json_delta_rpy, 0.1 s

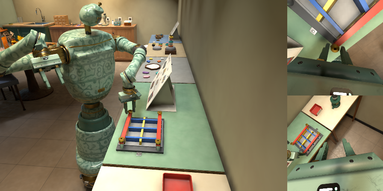R 460 -431 333, 64 -8 -76, -12 -99 0, 46. L 527 -77 65, 0 0 -100, -39 -92 0, 35. Base. Camera 1242 -743 652, -60 66 -45, 74 67 -2

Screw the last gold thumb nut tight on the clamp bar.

{"left": {"rotation": {"roll": 0.0, "pitch": 0.0, "yaw": 11.5}}}
